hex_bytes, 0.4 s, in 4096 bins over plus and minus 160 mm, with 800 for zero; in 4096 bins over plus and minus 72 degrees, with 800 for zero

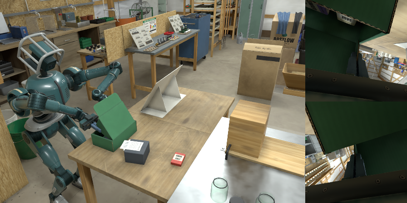R -341 779 1168, 78 23 -58, 61 -8 78, 2. L -234 766 1345, 81 44 -39, 40 8 91, 2. Base. Camera 1696, -2 46 89, 100 4 0

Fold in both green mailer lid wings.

81D7F77F17F07CB7FDFEF82680E7FC80E7CC807FFA800800800
